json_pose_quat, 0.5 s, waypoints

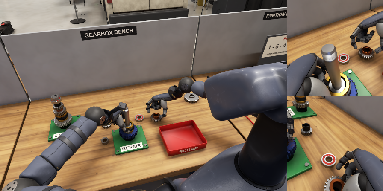R 609 -52 887, -24 40 -88, 86 50 0, 37, tips 15 12 116, 15 83 119, 6 44 74, -10 40 66, -22 39 59. L 554 108 923, -14 -45 -88, -96 29 0, 32, tips 15 -13 124, 15 -78 125, 7 -43 71, -10 -41 63, -21 -40 56. Camera -64 255 1572, 75 -28 -61, -37 -93 -2
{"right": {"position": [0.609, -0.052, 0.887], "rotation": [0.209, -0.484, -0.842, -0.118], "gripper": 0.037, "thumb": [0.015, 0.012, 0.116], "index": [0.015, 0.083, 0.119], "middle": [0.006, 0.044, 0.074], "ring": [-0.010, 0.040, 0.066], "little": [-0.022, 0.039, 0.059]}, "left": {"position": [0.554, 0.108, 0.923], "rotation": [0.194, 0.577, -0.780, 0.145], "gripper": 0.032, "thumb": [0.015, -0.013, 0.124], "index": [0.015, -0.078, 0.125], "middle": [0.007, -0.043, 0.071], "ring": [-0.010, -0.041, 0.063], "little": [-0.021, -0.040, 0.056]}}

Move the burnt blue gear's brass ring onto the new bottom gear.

{"right": {"position": [0.603, -0.037, 0.897], "gripper": 0.038, "thumb": [0.015, 0.010, 0.114], "index": [0.015, 0.083, 0.115], "middle": [0.006, 0.043, 0.074], "ring": [-0.010, 0.040, 0.067], "little": [-0.021, 0.039, 0.060]}, "left": {"position": [0.553, 0.108, 0.960], "gripper": 0.018, "thumb": [0.017, -0.041, 0.119], "index": [0.018, -0.051, 0.119], "middle": [0.007, -0.043, 0.065], "ring": [-0.010, -0.041, 0.057], "little": [-0.021, -0.041, 0.052]}}
